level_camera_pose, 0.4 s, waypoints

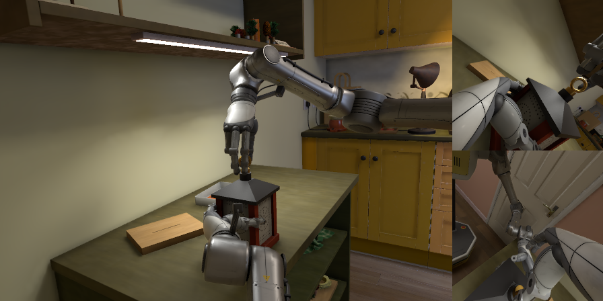R 37 175 728, -1 100 0, -31 0 -95, 94, tips 9 -7 133, 26 103 136, 7 103 135, -11 44 71. L 15 307 736, 59 13 80, 80 1 -60, 104, tips 9 9 132, 26 -119 130, 7 -114 134, -11 -116 130. Base. Camera 409, -1 19 98, 100 6 0
R509544432499600500469500405094t500500500i500500500m500500500r500500500 L504577434559513580580501440104t500500500i500500500m500500500r500500500 B500500500

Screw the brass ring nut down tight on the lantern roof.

R511544432500600500473500404079t501504501i500486500m500485500r500500499 L504577434559514580580499441094t497488501i499512504m499505500r501507502
